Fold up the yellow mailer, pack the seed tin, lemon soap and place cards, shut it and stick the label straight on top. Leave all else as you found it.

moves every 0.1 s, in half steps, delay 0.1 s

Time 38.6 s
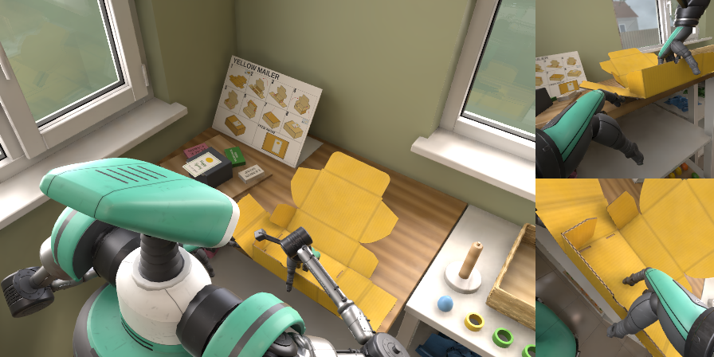C542 R515763439491597478538523589088t516496625i523598627m506601624r490540566l479539560e552716352 L462773461565575490434550443096t515512623i523395624m506395626r490460566l479461560e355724400

Rt499507501l500500498 L527442500469522496500m500497499e486472582
Rm500495501r500501498 L532450488450506494500m500500501e488470572
Rl500500499 L534462483444488493500i502496499
L531476482447474489500
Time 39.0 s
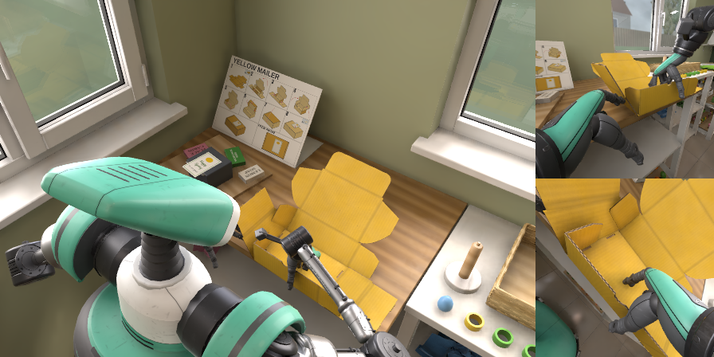C542 R515763440491597478538524589081t515502626i523597627m506599624r491541563l479539557e552716352 L468762459566567465430538440096t515512623i522397625m506393625r490460566l479461560e352719416

Rr499500499l500501499 L528484485449466488500i503496498
R498520492493500504500l500501499 L531488491452468491500i503496499
Rr500500498 L546490528465482498500
Rl500500499 L562494572479498504500
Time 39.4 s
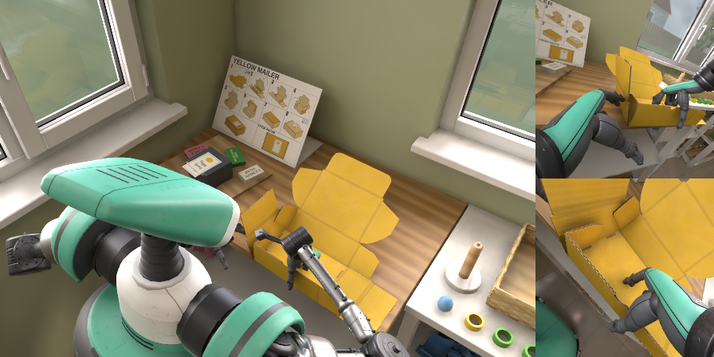C542 R515763439491597478538524589081t515502626i523597627m506600624r490541562l478540556e552716352 L474758457578549461447517417096t515512623i524392623m506393626r490460566l479461560e351716420

Rt500502500i501502500m501495502 L567496603487506509500i501500500e562486625
L566496606489506513500e570500597
R501520493l501500499 L565500604487502514500i500501500
Rt500502500m500495501r500500499 L565504604483496515500
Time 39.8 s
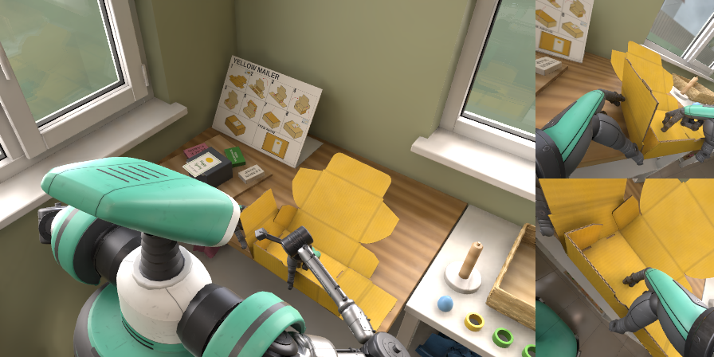C542 R515763439491597478538524589080t515503626i523597627m506599625r490541561l478540555e552716352 L488757475574549453444505417096t514513622i525393624m506394626r490460566l479461560e362714443

Ri500501500 L565510604480492517500t501499501i499501501
Rr499501498l500501498 L564512598480494517500
Rt500499500l500501499 L559510562484522513500t502498501
Rt500498499i501502499m500499500r500501500 L553506520492556506500
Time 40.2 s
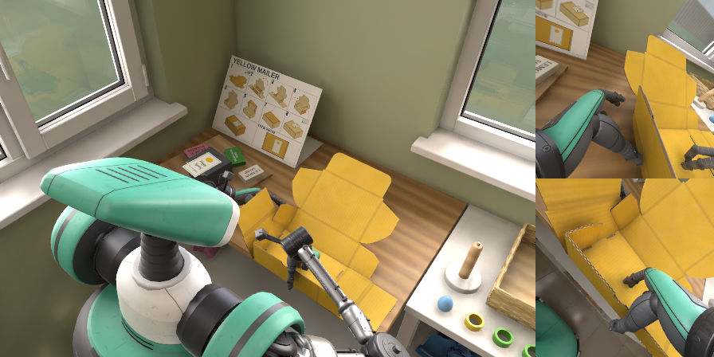C542 R515763439491597478538524589078t515504625i523598627m506596625r490541559l479541554e552716352 L500760494569550447446487417096t514513623i524393624m506394626r490460566l479461560e380718454

Rt500497499r500500501l500499501 L544496489499570498500t503498500
Rt500497500i501503499r500499502l500499502 L511482460512546489500
Rm500500501r500499502 L476474436522512482500t504498501
Rt499499500r500499503l501500502 L455482422518492486500e385502465
